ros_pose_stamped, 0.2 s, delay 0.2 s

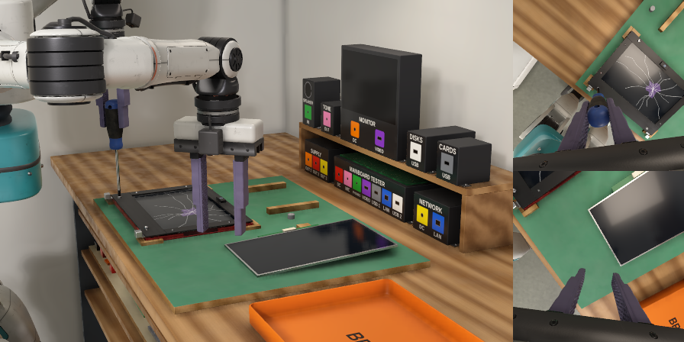R 394 -331 98, 0 0 -100, 82 -57 0, 50. L 289 114 188, 1 0 -100, 81 -59 0, 31. Base. Camera 112 -1463 489, 28 93 -25, 96 -29 -2
right_pose: {position: {x: 0.3941, y: -0.3310, z: 0.0979}, orientation: {x: -0.885, y: -0.465, z: -0.002, w: 0.002}}
right_gripper: {position: 0.0503}
left_pose: {position: {x: 0.2894, y: 0.1140, z: 0.1884}, orientation: {x: 0.891, y: 0.454, z: 0.003, w: 0.001}}
left_gripper: {position: 0.0310}
base: {forward: 0.0000, left: 0.0000, turn_left: 0.000}

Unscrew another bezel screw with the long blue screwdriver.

right_pose: {position: {x: 0.3944, y: -0.3308, z: 0.0980}, orientation: {x: -0.885, y: -0.465, z: -0.002, w: 0.002}}
left_pose: {position: {x: 0.2890, y: 0.1150, z: 0.1944}, orientation: {x: 0.898, y: 0.440, z: 0.002, w: 0.001}}
left_gripper: {position: 0.0004}
base: {forward: 0.0001, left: 0.0000, turn_left: 0.000}
